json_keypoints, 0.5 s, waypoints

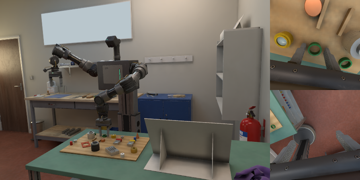R 454 -365 390, 0 0 -100, 0 -100 0, 110. L 463 126 25, 0 0 -100, 27 -96 0, 49. Base. Camera 1616 1050 557, -87 -48 -14, -48 88 -4
{"right": {"points": [454.6, -364.7, 510.1, 454.5, -299.7, 390.1, 454.5, -429.7, 390.1]}, "left": {"points": [462.6, 126.3, 144.9, 472.0, 92.7, 24.9, 453.0, 159.4, 24.8]}, "base": [0.0, 0.0, 0.000]}

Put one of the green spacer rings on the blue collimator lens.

{"right": {"points": [454.4, -364.9, 510.1, 454.3, -300.0, 390.1, 454.3, -430.0, 390.1]}, "left": {"points": [462.3, 126.0, 143.2, 466.4, 111.5, 23.2, 458.4, 139.8, 23.1]}}
